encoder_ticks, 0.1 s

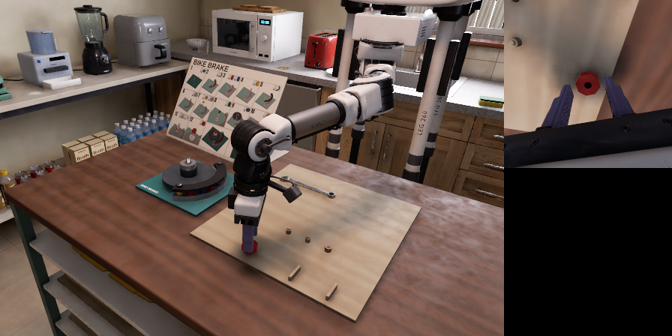R joints -22 96 105 45 75 84 43, 932 7 43, 0 0 -100, 90 43 0, 45. Torso joints 662. Base. Camera 1441 361 536, -73 -51 -46, -58 81 2
1793,3145,3242,2562,2899,3006,2541,45,662,0,0,2048

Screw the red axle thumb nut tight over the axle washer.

1795,3134,3246,2562,2904,2994,2539,45,662,0,0,2048
